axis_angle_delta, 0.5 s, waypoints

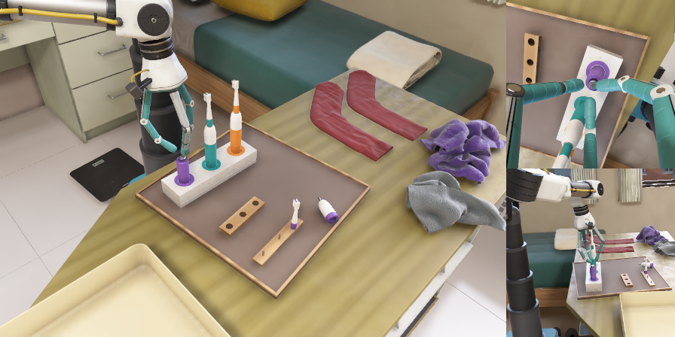R 385 -187 142, 15 4 -99, -98 17 -14, 18, tips 0 -16 199, 12 7 198, -14 7 199. Camera 961 -552 690, -52 53 -67, 69 73 4

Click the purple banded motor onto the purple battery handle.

position: 3.8 3.0 13.5; rotation: 0.10 0.05 -0.99 10.9; gripper: 6.2; thumb: 0.0 -2.1 0.1; index: 2.0 1.1 0.1; middle: -1.9 1.1 0.0
